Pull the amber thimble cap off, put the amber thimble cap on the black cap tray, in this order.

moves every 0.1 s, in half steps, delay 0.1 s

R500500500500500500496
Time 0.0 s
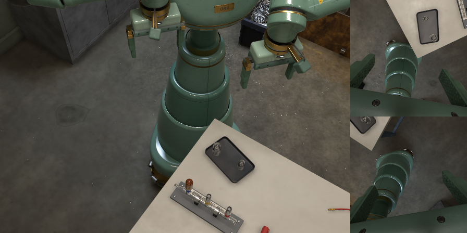C558 R492691424500600501404500473110e419640424 L560696405500600500404500472110e622638443

R503504490498496500500
R508512475496492498492
R516524454495486494500
R524536433493478493491
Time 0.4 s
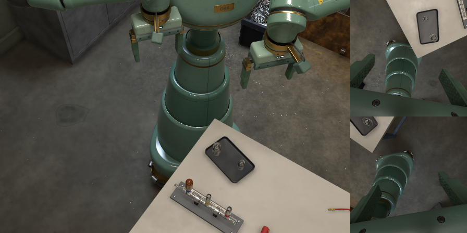C558 R493693420501600499405501469098e420641424 L560696405500600500404500472110e622638443

R528544419489474493500
R530548411487472491490
R529548409487470491500 L500498502
R530548411487470491491
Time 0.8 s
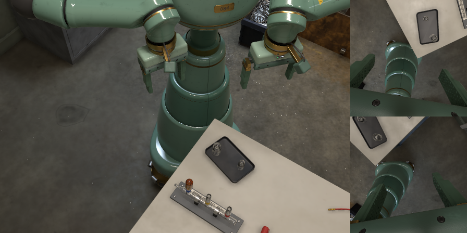C558 R499703403507600494413503451079e424648423 L560696405500600500404500472110e622638443

R532548411487470491500
R531546409487470491491
R531546409487470489500
R532548411487470489491
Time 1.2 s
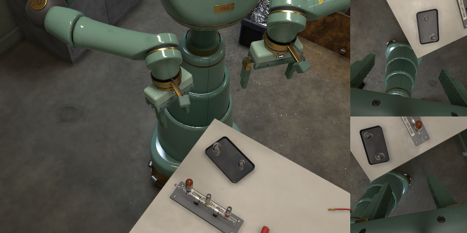C558 R505713384515598489426504433061e431656421 L560695405500600500404500472110e622638443

R532548411487470491500
R532546411487470491493
R530548417487472491500
R525554429487476491500
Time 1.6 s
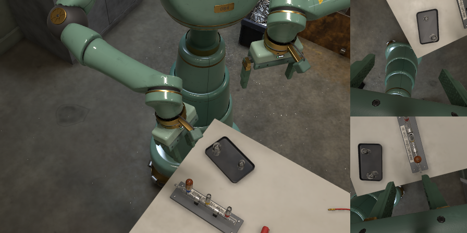C558 R512724365525596486443503418045e441663419 L560695405500600500404500472110e622638443

R517550450489484493500
R508542475
R503526494
R500510500
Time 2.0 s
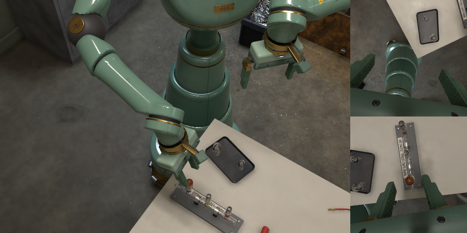C558 R515734356530594484451501413045e451667418 L560695405500600500404500472110e622638443

hold
R500498500500500500500
hold
hold
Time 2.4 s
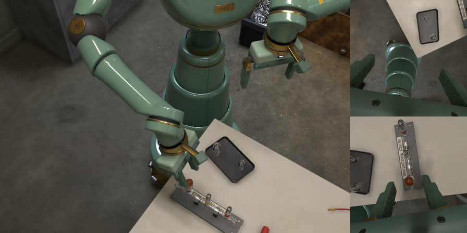C558 R515734356530594484451500413045e451668418 L560695405500600500404500472110e622638443

R502510502
R504526502
R504544502
R504554502
